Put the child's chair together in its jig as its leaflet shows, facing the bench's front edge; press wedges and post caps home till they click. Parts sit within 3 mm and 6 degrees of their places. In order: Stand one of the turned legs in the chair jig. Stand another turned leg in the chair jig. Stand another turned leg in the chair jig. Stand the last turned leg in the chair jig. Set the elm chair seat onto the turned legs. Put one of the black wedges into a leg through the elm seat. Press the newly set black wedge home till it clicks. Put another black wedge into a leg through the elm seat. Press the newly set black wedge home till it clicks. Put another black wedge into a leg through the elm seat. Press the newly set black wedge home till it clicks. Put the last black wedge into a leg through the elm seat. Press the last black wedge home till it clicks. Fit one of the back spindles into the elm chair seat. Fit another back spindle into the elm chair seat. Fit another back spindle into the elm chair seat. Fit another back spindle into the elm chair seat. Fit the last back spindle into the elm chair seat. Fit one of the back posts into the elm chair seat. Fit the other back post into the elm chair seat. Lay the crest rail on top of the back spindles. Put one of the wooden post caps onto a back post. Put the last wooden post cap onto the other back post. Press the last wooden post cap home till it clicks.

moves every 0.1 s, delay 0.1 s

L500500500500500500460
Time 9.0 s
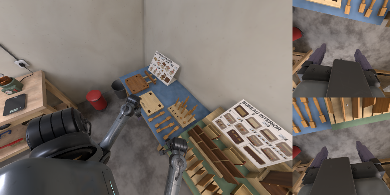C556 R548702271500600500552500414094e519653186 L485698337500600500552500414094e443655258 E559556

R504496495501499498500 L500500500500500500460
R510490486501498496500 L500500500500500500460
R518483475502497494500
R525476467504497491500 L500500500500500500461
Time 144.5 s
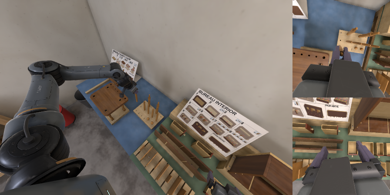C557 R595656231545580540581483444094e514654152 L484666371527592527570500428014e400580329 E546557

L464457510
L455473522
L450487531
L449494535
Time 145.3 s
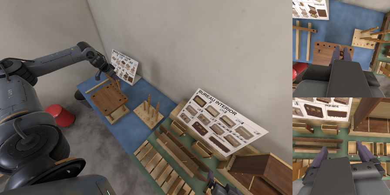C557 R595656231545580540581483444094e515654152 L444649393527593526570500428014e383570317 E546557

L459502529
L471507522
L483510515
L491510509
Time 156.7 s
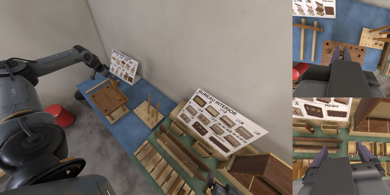C557 R595657231545580540581483444094e515654152 L432658400527593526570500428014e384570317 E546557

L500504500
L500503500
L500502500
hold
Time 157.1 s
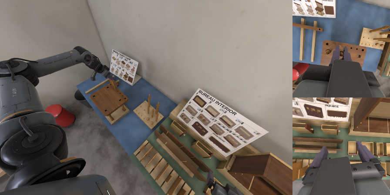C557 R595657231545580540581483444094e515654152 L432659400527593526570500429014e384570317 E546557

hold
L500500500
hold
hold
hold
L500500500500500500516
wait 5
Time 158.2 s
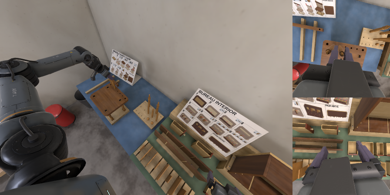C557 R595657231545580540581483444094e515654152 L432659400527593526570500428029e384570317 E546557

hold
hold
hold
L493493493
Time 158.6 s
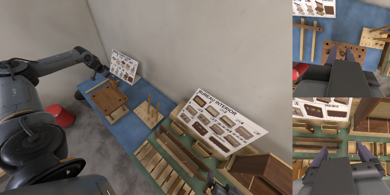C557 R595657231545580540581483444094e515654152 L432659400527593526570500428030e384570317 E546557

L487484485
L485478478
L492478473
L515488468
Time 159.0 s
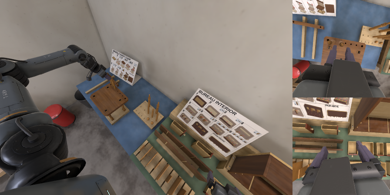C557 R595657231545580540581483444094e515654152 L428653394527593527570500429030e378566312 E546557

L539499466
L550504465
L551506466
L550509467
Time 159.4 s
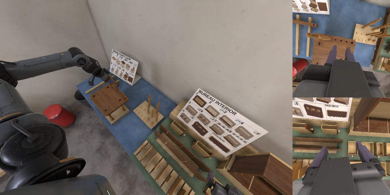C557 R595657231545580540581483444094e515654152 L441651380527593527570500429030e376563308 E546557

L551512468
L551517472
L551523476
L549529479
